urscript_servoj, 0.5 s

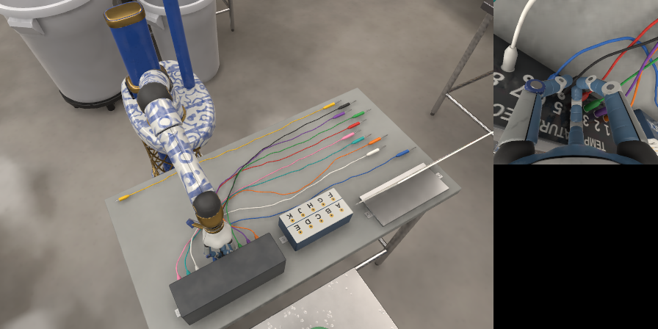R joints 12 50 14 71 -12 50 -95, 679 -45 930, 18 0 -98, -14 99 -2, 5, tips 0 -14 146, 7 6 144, -6 5 143. Torso joints 554. Base. Camera 1084 -131 2007, -51 24 -83, 47 88 -4
servoj([0.2160, 0.8655, 0.2381, 1.2431, -0.2131, 0.8759, -1.6655])
rq_move(246)
set_thumb([0.000, -0.014, 0.146])
set_index([0.007, 0.006, 0.144])
set_middle([-0.006, 0.005, 0.143])
set_torso([0.554])
set_base([0.000, 0.000, 0.0000])

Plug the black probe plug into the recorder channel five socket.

servoj([0.2219, 0.8414, 0.2411, 1.2762, -0.2131, 0.8359, -1.6630])
rq_move(224)
set_thumb([0.000, 0.016, 0.124])
set_index([-0.008, -0.017, 0.126])
set_middle([0.007, -0.018, 0.127])
